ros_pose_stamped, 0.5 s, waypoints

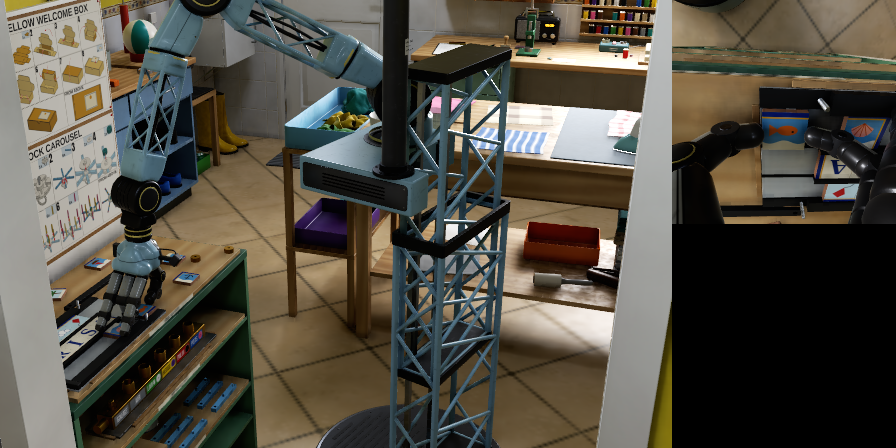R 407 532 29, 2 6 -100, -29 96 5, 41, tips 0 -33 158, 30 118 162, 0 32 161, -30 119 162. Base. Camera -979 1643 978, 55 -74 -40, -80 -59 -1
pose: {position: {x: 0.4072, y: 0.5315, z: 0.0288}, orientation: {x: -0.146, y: 0.989, z: 0.028, w: 0.013}}
gripper: {position: 0.0413}
thumb: {thumb_x: 0.0000, thumb_y: -0.0329, thumb_z: 0.1580}
index: {index_x: 0.0303, index_y: 0.1182, index_z: 0.1624}
middle: {middle_x: 0.0000, middle_y: 0.0316, middle_z: 0.1605}
ring: {ring_x: -0.0303, ring_y: 0.1190, ring_z: 0.1621}
base: {forward: 0.0000, left: 0.0000, turn_left: 0.000}

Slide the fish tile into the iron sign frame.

pose: {position: {x: 0.4070, y: 0.5320, z: 0.0278}, orientation: {x: -0.147, y: 0.989, z: 0.026, w: -0.002}}
gripper: {position: 0.0457}
thumb: {thumb_x: 0.0000, thumb_y: -0.0349, thumb_z: 0.1579}
index: {index_x: 0.0303, index_y: 0.1191, index_z: 0.1621}
middle: {middle_x: 0.0000, middle_y: 0.0338, middle_z: 0.1606}
ring: {ring_x: -0.0303, ring_y: 0.1200, ring_z: 0.1611}
base: {forward: 0.0001, left: 0.0000, turn_left: 0.000}
